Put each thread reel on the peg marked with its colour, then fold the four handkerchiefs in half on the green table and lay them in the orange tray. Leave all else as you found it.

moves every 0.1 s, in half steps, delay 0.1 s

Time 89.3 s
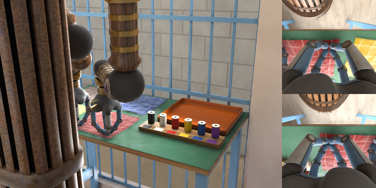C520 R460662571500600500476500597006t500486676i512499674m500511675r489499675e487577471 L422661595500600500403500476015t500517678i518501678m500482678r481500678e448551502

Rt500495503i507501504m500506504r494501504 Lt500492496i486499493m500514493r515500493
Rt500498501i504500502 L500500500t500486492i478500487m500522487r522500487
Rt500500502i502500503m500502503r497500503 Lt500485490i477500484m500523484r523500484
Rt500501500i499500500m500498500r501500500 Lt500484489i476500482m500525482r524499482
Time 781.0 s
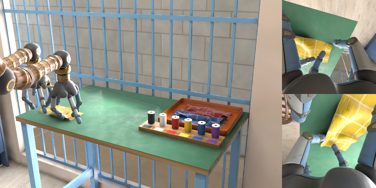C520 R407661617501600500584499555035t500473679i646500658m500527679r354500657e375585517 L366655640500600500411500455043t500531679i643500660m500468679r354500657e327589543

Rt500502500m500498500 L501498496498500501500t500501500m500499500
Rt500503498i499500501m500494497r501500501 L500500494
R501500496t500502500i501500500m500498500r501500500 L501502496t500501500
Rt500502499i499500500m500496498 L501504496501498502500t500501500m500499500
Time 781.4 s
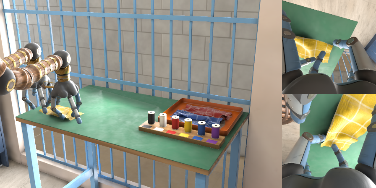C520 R407661617501600500584499555029t500475678i646500658m500523678r354500658e375585517 L367656640500600499411500455045t500532679i643500660m500468679r354500657e327589543

Rt500508496i496500503m500487494r502500502 L501502496499498502500
Rt500503501i500500499m500497501r496500497 L501502496t500502500m500498500
Ri504500496 L499502496
Rt500499503m500502504 L499502496
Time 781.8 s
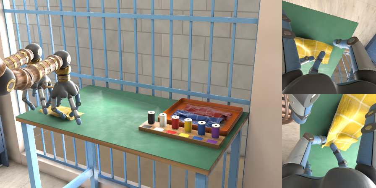C520 R407661617500600500584499555018t500480677i639500663m500517677r357500660e375585517 L367657639499600498411498454048t500534679i643500660m500466679r354500657e328589543

Rt500504501m500499501 L499502496498498501500
R501498496t500508496i504500496m500489494r499500499 L501502496
R501500496t500517490i501500499m500476485r502500502 L501504496
Rt500522485i497500502m500467477r506500505 L499506496
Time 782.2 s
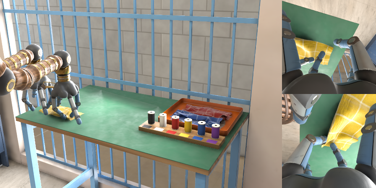C520 R407661617500600500584499555001t500488675i639500663m500508673r357500661e375585517 L367658639499600497412498453049t500534679i643500660m500466679r354500657e328589543

Rt500516489i495500504m500476483r509500507 L499506498
Rt500499501i508500493m500501501r496500496 L499504498
Rt500508496i508500494m500489493r495500496 L499504498
Rt500516489i503500498m500478483r497500498 L499506498
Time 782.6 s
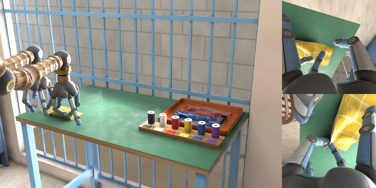C520 R407661617500600500584499555000t500488675i637500665m500508673r364500666e375585517 L367659639499600497412498453049t500534679i643500660m500466679r354500657e328589543

Ri495500503m500477483r504500503 L499506498
Rt500516489i492500506r507500505 L499504498
Ri492500506r507500505 L499502498
Ri492500505r506500504
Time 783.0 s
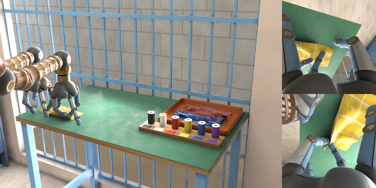C520 R407661617501600500584499555000t500489675i634500668m500508673r367500668e375585517 L367661639499600497412498453049t500534679i643500660m500466679r354500657e328589544

Ri495500503r506500504
Rr505500503
Ri496500502r504500502
Ri495500503 L500498500
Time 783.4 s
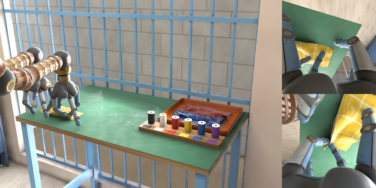C520 R407661617501600500584499555000t500489675i627500672m500508673r374500673e375585517 L367661639499600498412498453049t500534679i643500660m500466679r354500657e328589544

Ri495500503r503500502 L501498502m500499499
Ri496500502r505500502 L503498503
Ri498500501r504500502 L505498505
L506498507
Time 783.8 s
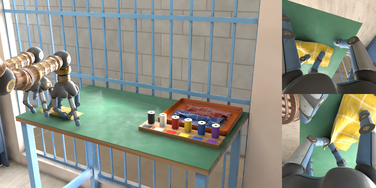C520 R407661617501600500584499555000t500489675i621500675m500508673r379500675e375585517 L368661640499600497412498453050t500534679i643500660m500465678r354500657e328588545

Ri498500500r503500501 L506498507m500500501
L506498507
Ri498500501r503500501 L506498509502500499500
Ri497500501r503500501 L505498509
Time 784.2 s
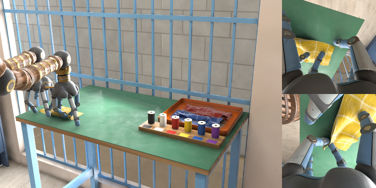C520 R407661617501600500584499555000t500489675i619500676m500508673r382500676e375585517 L369661642499600498412498453049t500534679i643500660m500465679r354500657e330587547

L504498507
L505498505
L506498507
L506496507
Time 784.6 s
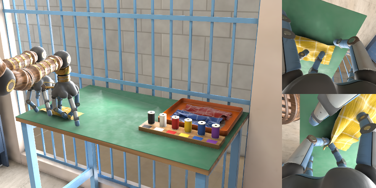C520 R407661617501600500584499555000t500489675i616500677m500508673r384500677e375585517 L370661644499600498412498453049t500534679i643500660m500466679r354500657e331585549

L504496507m499499500
L504498505
L503500503
hold
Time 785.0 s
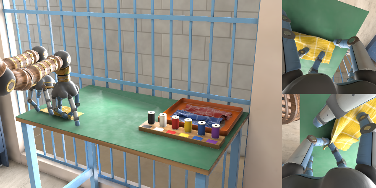C520 R407661617500600500584499555000t500489675i616500677m500508673r384500677e375585517 L371661646499600498412498453050t500534679i643500660m500465679r354500657e332584550

hold
hold
R501496498 L499494498
R501494498502502501500 L499490498
R499490498 L499488498e511494501
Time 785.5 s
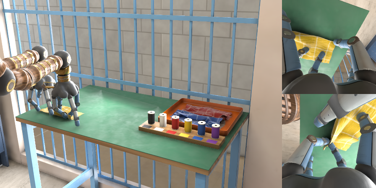C520 R407660617500600501584500554000t500489675i616500677m500508673r384500677e375586516 L371660646499600498412498453050t500534679i643500660m500465679r354500657e332584550

R499490498502502501500 L499486496
R501490498504502501500 L499484496
R501488496504500501500 L498484499t500501500
R501486498506500500500 L498486499
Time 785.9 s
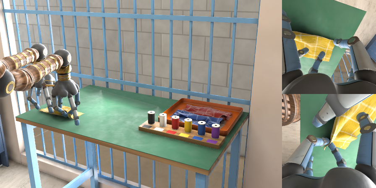C520 R408658617499600503584499554000t500489675i616500677m500508673r384500677e374587515 L371657646499600498412498453050t500535679i643500660m500465679r354500657e333584550

R500486500506502500500 L499490496m500499500
R500484500509504502500 L498494492502498499500
R500482500511504501500 L498494492t500501500m500499500
R502482499511502501500 L496494493
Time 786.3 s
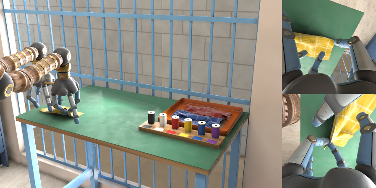C520 R408655617499599511586495551000t500489675i616500677m500508673r384500677e374589511 L371655645499600499412499452052t500536679i643500660m500464679r354500657e333585548

R502482501511502501500 L495496491500498500500t500502500m500499500
R501482502511504501500 L495498491
R500482500513504501500e492506488 L496496493502498499500m500498500
R500482500513502501500 L496494493
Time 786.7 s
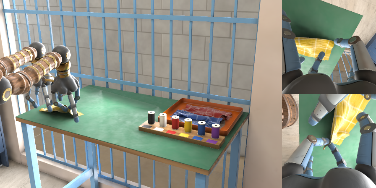C520 R408651618498598520587492549000t500489675i616500677m500508673r384500677e373591507 L370655644500600500413500451055t500537679i643500660m500463679r354500657e332586547

R500482500511502501500 L498494492
R502484501511504501500 L498496492500498500500
R502484501510504499500 L498498494
R500484500508502500500 L501498496
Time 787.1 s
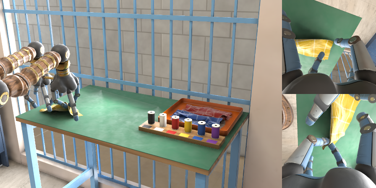C520 R408648619499596527588489546000t500489675i616500677m500508673r384500677e373593503 L369655643500600500413500450056t500537679i643500660m500462679r354500657e331587546

R498484501508500500500 L501498496
R499484502508502500500
R501486502508502500500 L499498496499498498500
R501486502508502500500 L501498496
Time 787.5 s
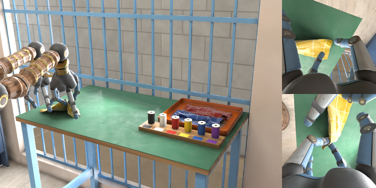C520 R408644620499595533589486544000t500489675i616500677m500508673r384500677e373594500 L370655642500600500414500450056t500537679i643500660m500462679r354500657e331587545

R500486500508502500500 L501498496
R500484500508500500500 L501498496
R500484500508500500500 L500498494
R499484502508502500500
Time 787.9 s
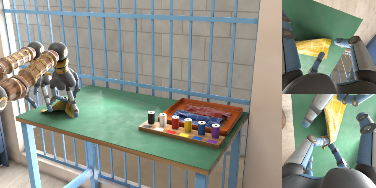C520 R409641621499592538589483543000t500489675i616500677m500508673r384500677e373596498 L370655642500600499414500449056t500537679i643500660m500462679r354500657e331587545

R499486502508502500500 L501500496500498500500
R498488501506500500500
R499490498504500501500
hold
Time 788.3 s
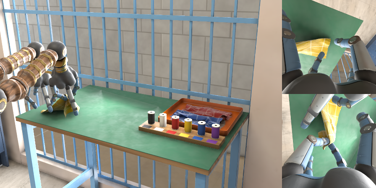C520 R408639622499590543589481541000t500489675i616500677m500508673r384500677e373597496 L370655641500600499414500449056t500537679i643500660m500462679r354500657e331587545

R499498498502500499500
hold
hold
hold
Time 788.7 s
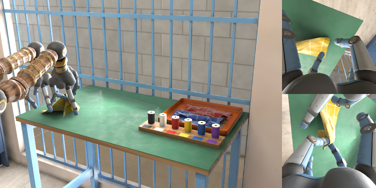C520 R408639622500590543589481541000t500489675i616500677m500508673r384500677e374597495 L370655641500600499414500449056t500537679i643500660m500462679r354500657e331587545

hold
L499498496
hold
hold
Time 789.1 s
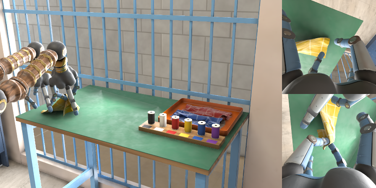C520 R408639622500590543589481541000t500489675i616500677m500508673r384500677e374597495 L370655641500600499414500449056t500537679i643500660m500462679r354500657e331587544

hold
hold
hold
hold
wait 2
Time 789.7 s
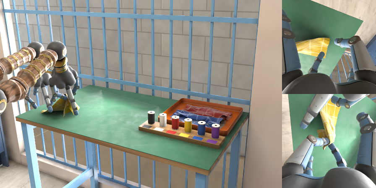C520 R408639622500590543589481541000t500489675i616500677m500508673r384500677e374597495 L370655641500600499414500449056t500537679i643500660m500462679r354500657e331587544

hold
hold
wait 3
R499500498505500503500 L504498493
R499500498510498506500 L509498487502502499500
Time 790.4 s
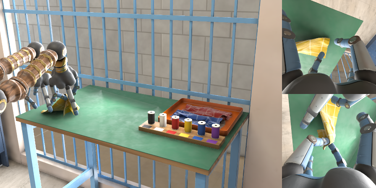C520 R408639622499590544589481541000t500489675i616500677m500508673r384500677e374597494 L370655641500600499414500449056t500538679i643500660m500462679r354500657e331587544

R501498496512498505500 L511500487502504501500
R501498496514498505500 L511500487t500501500
R501500498514498506500 L511500487500502500500
R501500496512498505500 L509500487
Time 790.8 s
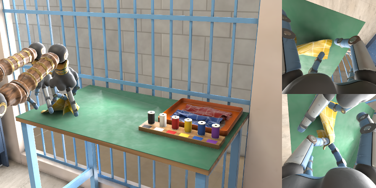C520 R408639622494585553590481540000t500489675i616500677m500508673r384500677e376599489 L373655638500600500413500451056t500538679i643500660m500462679r354500657e331588542

R501498496507498502500 L509500487499504498500
R499498498 L509500487
L509500487500502500500
L509500487
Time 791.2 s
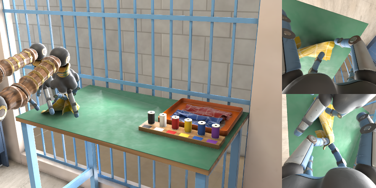C520 R408639622493583555589481541000t500489675i616500677m500508673r384500677e377600487 L376656636500600500412500453057t500538679i643500660m500462679r354500657e330588541

L506504490
L504508493500498500500
L503508495500496500500
L503508495500496500500
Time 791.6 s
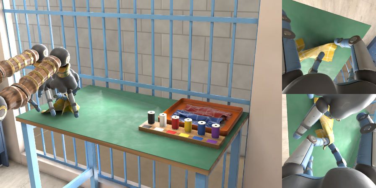C520 R408639622493583555589481541000t500489675i616500677m500508673r384500677e377600487 L377657634500600500412500452057t500538679i643500660m500462679r354500657e330588540

L502510493500496500500
L502510493500496500500
L501508496
L499506498t500499500
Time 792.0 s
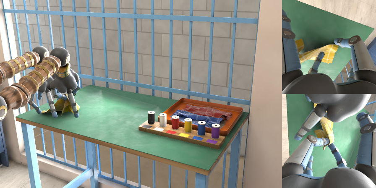C520 R408639622493583555589481541000t500489675i616500677m500508673r384500677e377600487 L378659633500600500414500449057t500538679i643500660m500462679r354500657e330589540

L498506501
L499504498
L499502498
hold
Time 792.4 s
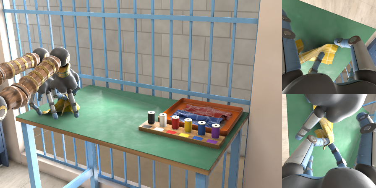C520 R408639622493583555589481541000t500489675i616500677m500508673r384500677e377600487 L378661633500600500414500449056t500537679i643500660m500462679r354500657e330589540

hold
hold
R499498498502500501500 L501496498505498496500t500502500m500499500
R501496498 L503492497511496493500m500498500
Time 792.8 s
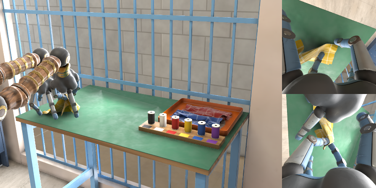C520 R408639622492583556590481540000t500489675i616500677m500508673r384500677e377600487 L378661634501600502414502448056t500538679i643500660m500462679r354500657e329589539

L503492497514498492500t500503500m500497500e484514473
R501496498 L503492497514498490500
R501496498502500501500 L503494497508498492500t500502500
L505496496502498493500m500498500
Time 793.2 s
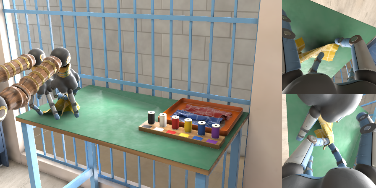C520 R409638622492582556590481540000t500489675i616500677m500508673r384500677e377600486 L379659634507599510416512447062t500541679i643500660m500459679r354500657e325593534

R501498498 L507498496500498494500
R501496498502498499500 L507498496500498494500t500501500
R501496498 L507496496500498492500
R501496496502500501500 L505496496500498492500
